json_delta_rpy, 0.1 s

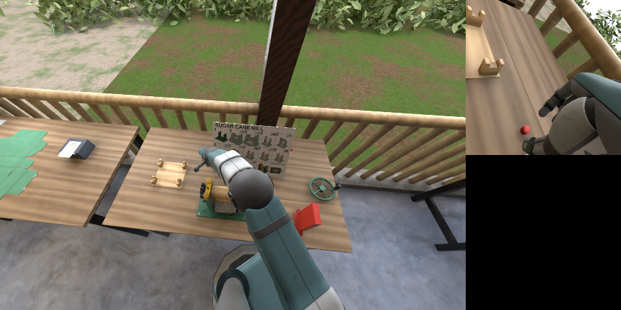R 74 708 843, 0 0 -100, 4 100 0, 22, tips 15 21 125, 15 73 125, 6 43 74. Base. Head 60 57. Camera -25 234 1628, 27 47 -84, 86 -50 0

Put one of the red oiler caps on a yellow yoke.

{"arm": {"position": {"x": 1.3, "y": 2.3, "z": -3.6}, "grip": 0.22, "thumb": {"thumb_x": -0.2, "thumb_y": 2.8, "thumb_z": 0.0}, "index": {"index_x": 0.0, "index_y": -2.4, "index_z": -0.3}}}
